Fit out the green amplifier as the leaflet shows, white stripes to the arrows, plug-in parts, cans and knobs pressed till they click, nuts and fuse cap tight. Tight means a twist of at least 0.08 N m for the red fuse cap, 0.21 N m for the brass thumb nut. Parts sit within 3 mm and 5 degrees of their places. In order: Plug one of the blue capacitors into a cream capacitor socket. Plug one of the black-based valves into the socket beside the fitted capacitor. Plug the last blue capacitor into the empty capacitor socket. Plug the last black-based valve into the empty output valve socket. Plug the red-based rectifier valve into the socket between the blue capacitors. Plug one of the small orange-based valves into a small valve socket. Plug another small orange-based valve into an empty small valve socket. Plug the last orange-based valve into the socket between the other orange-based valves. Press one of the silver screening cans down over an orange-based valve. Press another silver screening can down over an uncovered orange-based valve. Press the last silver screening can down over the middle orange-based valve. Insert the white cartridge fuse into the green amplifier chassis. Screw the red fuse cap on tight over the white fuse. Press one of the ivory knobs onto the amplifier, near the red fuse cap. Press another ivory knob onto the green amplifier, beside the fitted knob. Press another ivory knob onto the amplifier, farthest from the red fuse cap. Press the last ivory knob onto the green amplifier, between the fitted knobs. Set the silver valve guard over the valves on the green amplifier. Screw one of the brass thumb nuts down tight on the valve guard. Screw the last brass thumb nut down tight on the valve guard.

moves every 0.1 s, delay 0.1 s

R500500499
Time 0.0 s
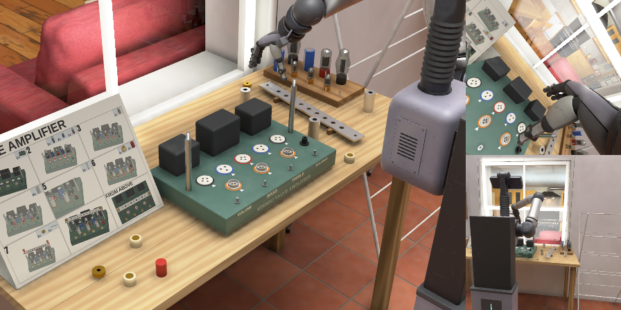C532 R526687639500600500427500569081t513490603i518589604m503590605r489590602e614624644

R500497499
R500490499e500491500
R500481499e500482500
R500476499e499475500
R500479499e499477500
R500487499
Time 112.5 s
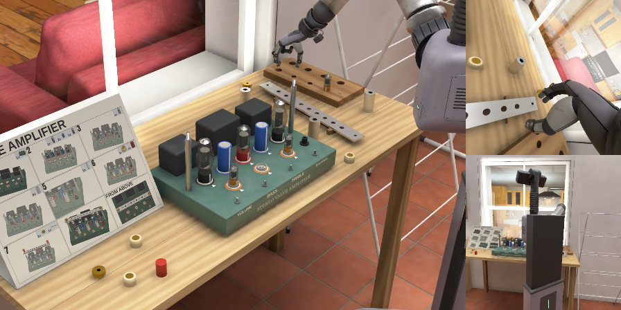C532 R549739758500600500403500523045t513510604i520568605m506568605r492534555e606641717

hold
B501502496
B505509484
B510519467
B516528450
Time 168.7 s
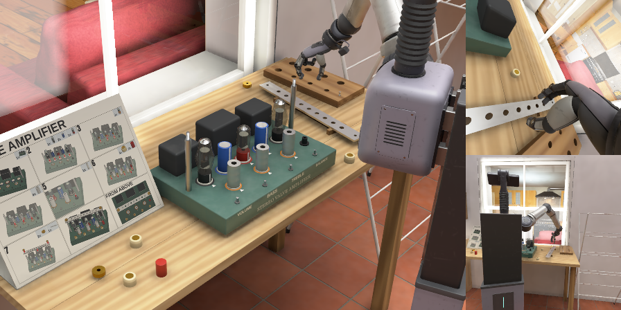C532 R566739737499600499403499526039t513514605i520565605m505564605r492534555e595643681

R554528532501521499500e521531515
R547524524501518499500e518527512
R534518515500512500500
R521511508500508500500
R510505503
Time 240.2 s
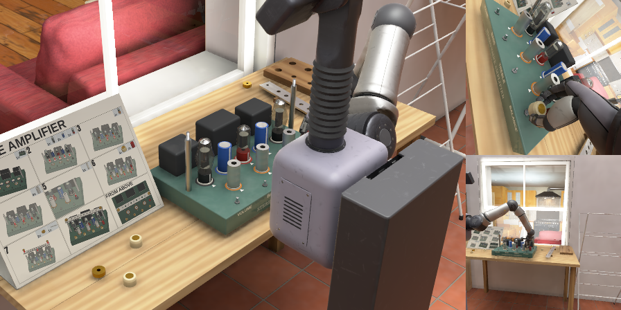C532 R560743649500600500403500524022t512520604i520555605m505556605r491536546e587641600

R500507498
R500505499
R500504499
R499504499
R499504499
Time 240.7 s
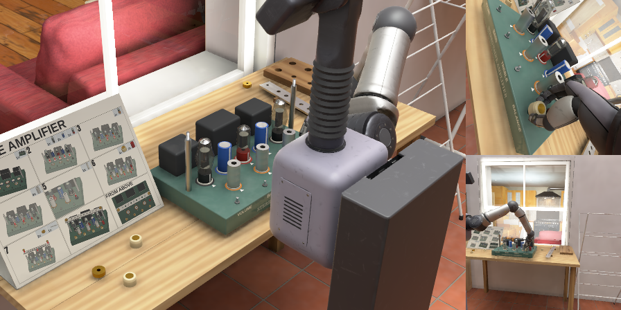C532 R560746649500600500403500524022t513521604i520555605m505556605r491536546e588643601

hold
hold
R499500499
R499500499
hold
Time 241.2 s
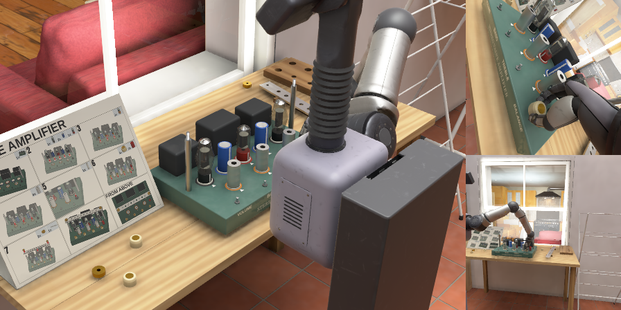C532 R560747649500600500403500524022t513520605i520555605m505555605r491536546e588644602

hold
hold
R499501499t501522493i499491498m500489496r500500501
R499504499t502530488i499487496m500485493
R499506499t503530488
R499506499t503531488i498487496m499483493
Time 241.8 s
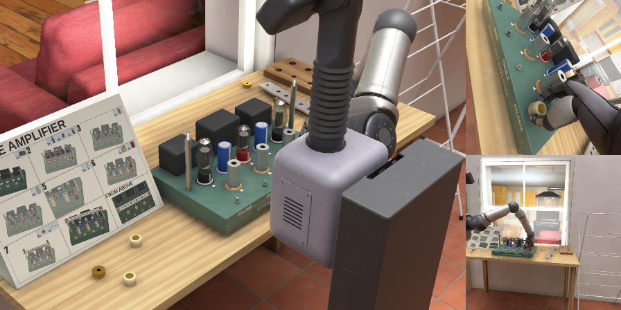C532 R560747649500600500403500524021t512521604i520554605m506555605r491536547e588644602

R499505499t504530488
R499505499
R500507499
R500507500
R500508500
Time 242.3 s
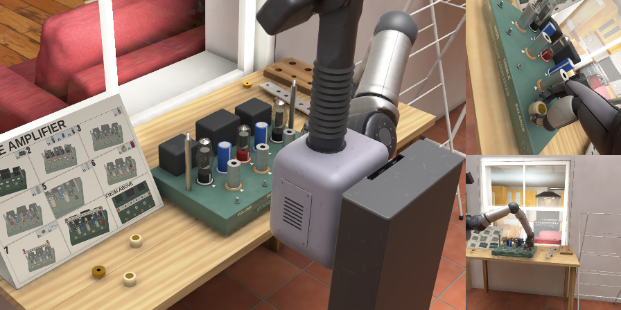C532 R560749649500600501403500524020t512521604i520553605m506555605r491536547e589646602

hold
R500509499
Rt505531487r500500499
hold
hold
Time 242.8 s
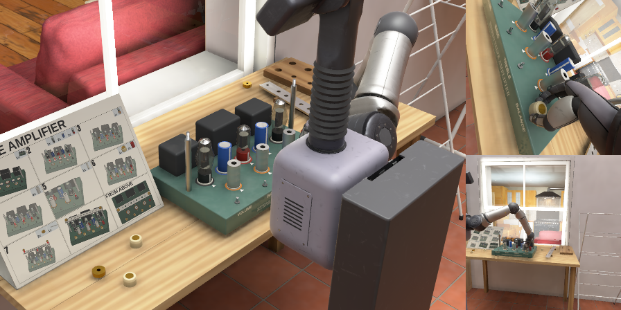C532 R560749649500600501403500524020t512521604i520552605m506555605r491536547e589646602

R500503499t502517496i499494498m499492497
R500498499t500500501i500499500m500499500r500500501
R500495499t500499500i500501500m500501500
R500491499t500498500i500503500m500503500
R499478498t500497499i500504500m500504500
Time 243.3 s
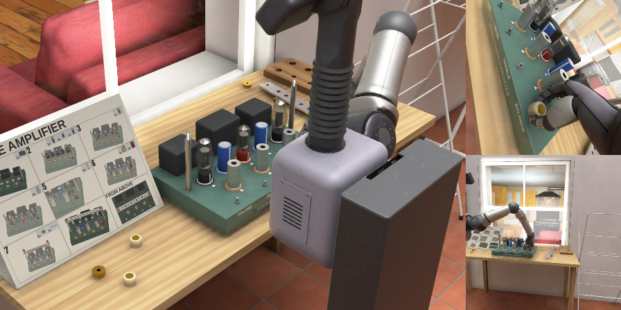C532 R560748649500600500403500524026t512518605i521555605m506557605r491536547e589645602

R496464495t500494500i500509500m500508500r500499502
R490454487t501487500i500517500m500515500r500499504
R481451476t501490500r500499504e480456474
R468457463i499508500m500507500r500499504e468454472
R458467452r500499504e462457470
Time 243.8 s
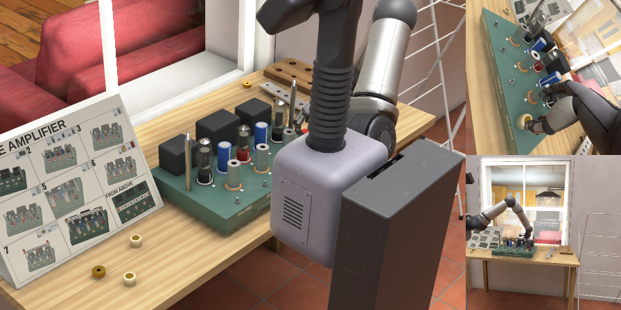C532 R556733644500600501403500524053t513507605i520571605m506572605r491535551e586634596

R449481444e472466473
R444491441e487477477
R442497441r500500501e501487484
R440500443e512497493
R439501445e527512507
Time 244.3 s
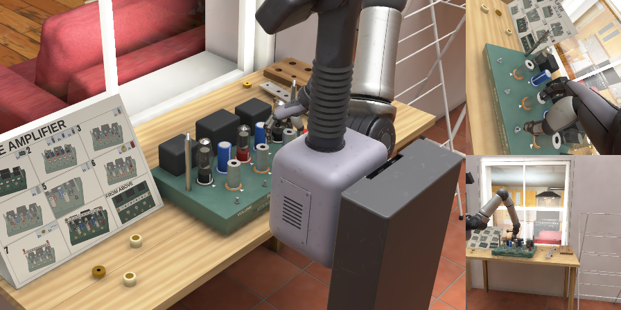C532 R535727623500600501403500524054t513506604i520572605m506572606r491534555e576621586

R438503446499499500500e545538526
R437506449e546563544
R438508453
R437512459501501501500
R435517463
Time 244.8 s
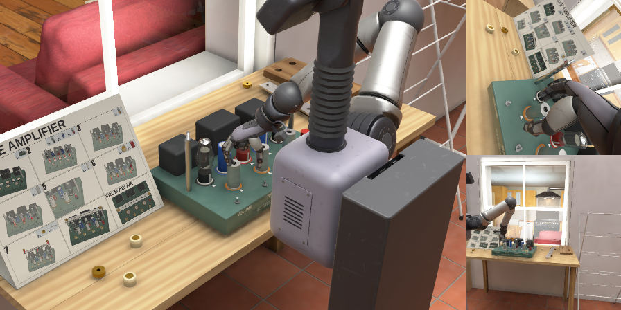C532 R509730601501600499402502522054t513506604i520572605m506572606r491534555e589636596

R431522462
R427526461
R423528459e405525508
R421529458e404527497
R420529459e409529487
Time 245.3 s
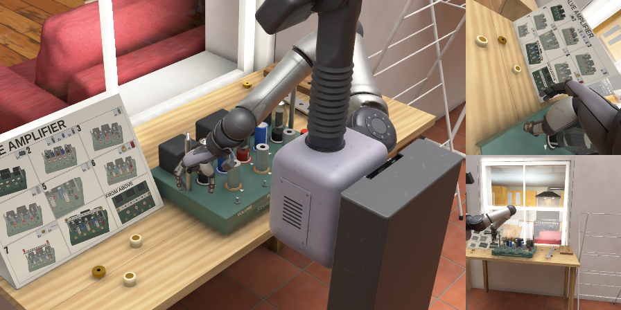C532 R478740586501600501403501524054t513506604i520572605m506572606r491534555e554651608

R422529462e415530478
R431530468
R444529474
R463528483
R480525490
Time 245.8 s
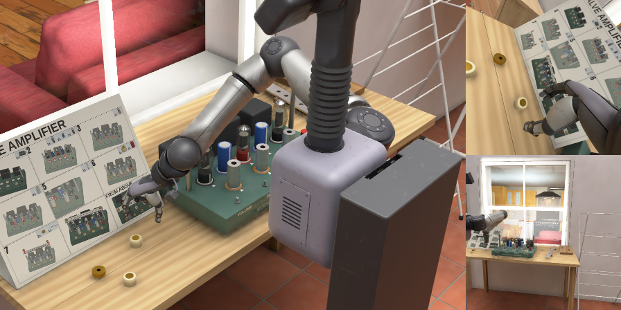C532 R452752574501600500403501524054t513506604i520572605m506572606r491534555e527662599

R491519495
R497513497
hold
R500503499
hold
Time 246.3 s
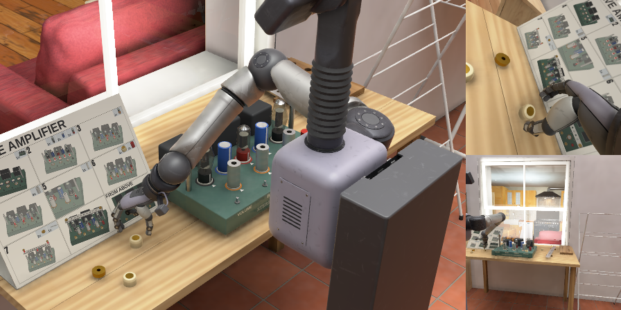C532 R449757573500600500403500524054t513506604i520572605m506572606r491534555e524667598

hold
hold
hold
hold
R501500499
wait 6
R501503499t500506500i500495500m500495500
R501508498
R501515498i500495500m500495500
R500518498t500505500i500495500m500495500
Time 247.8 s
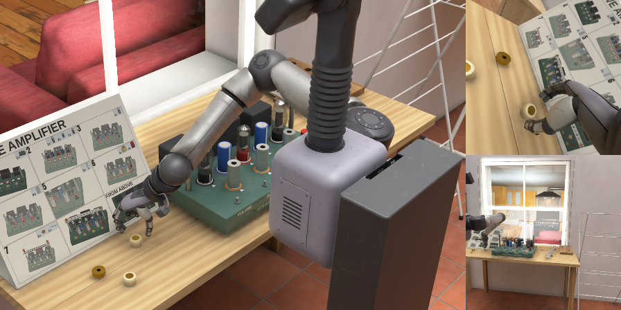C532 R450759573500600500403500523046t513510604i520568605m506568606r491534555e523668598

R500516499i500495500m500494500
R500511499t500504500i500495500m500494500
Rt500504500i500495500m500494500
R500502499t500504500i500495500m500494500
Rt500504500i500495500m500494500
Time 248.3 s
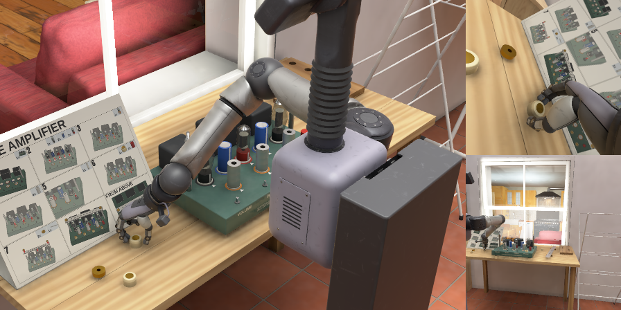C532 R450764573500600500403500523033t513515604i520561605m506560606r491534555e522672598

Rt500504500i500495500m500494500
Rt499501500i500495500m500499500
Rt499499500i500495500
Rt500504500i500499500m500497499
Rt501510498i500498499m499494498r500500499
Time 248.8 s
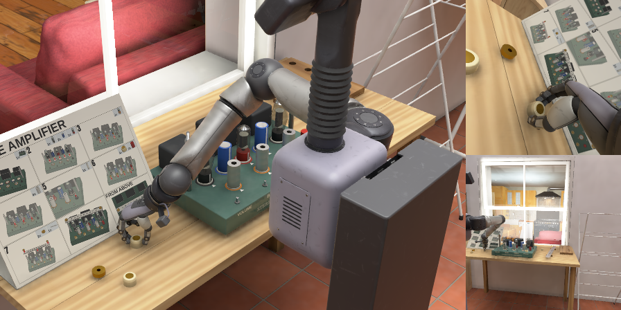C532 R450764573500600500403500523026t512516605i520554606m506556606r491534555e522672597

Rt501511498r500500497
Rt501511498i499496499m500494498
Rt501510498i499495499
Rr500500498
R500498499t501511498r500500498
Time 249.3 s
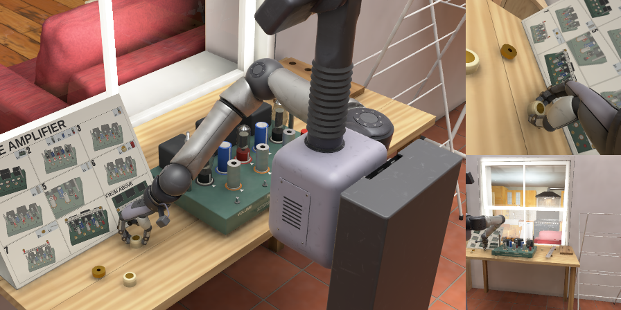C532 R450764573500600500403500523023t513519604i520555606m506555606r491534552e522672597

R500494499i499495498r500500498e504498503
R500485499m499493497r500500498
R501471499t501512497r500501498
R501458499r500501498
R501448499i500494498m500495498r500501498
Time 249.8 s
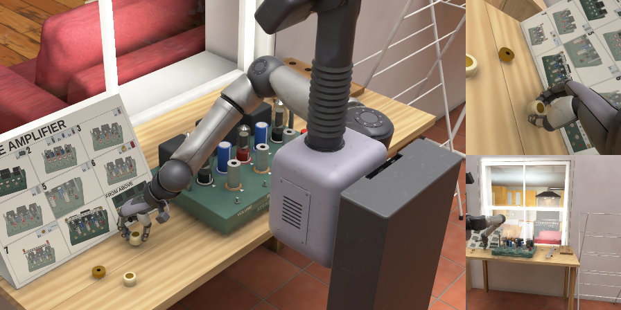C532 R450759573500600500403500523022t513520604i519555605m505553605r491535549e524667598

R506443502500501500500t501512497e517457501
R514440508500504500500r500501499e527456504
R528439517500508500500t501513497m500494498
R544439527500512500500t501514497i499493499
R558439535500515500500
